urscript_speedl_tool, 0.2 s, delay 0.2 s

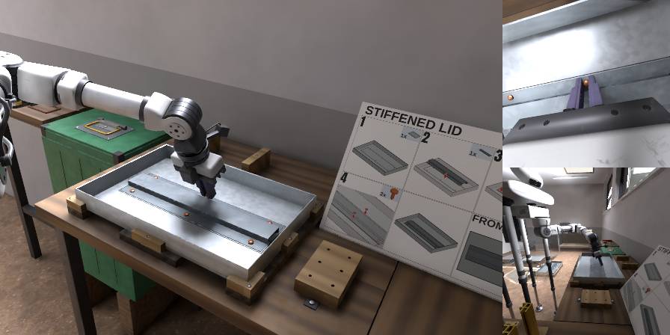R -78 495 797, 19 93 31, 85 0 -52, 10. Base. Camera 540, 2 47 88, 100 -5 0

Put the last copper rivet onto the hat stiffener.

speedl(in_tool([-0.001, -0.002, 0.002, 0.00, 0.00, 0.00]), a=5)
rq_move(196)
set_base([0.000, 0.000, 0.00])
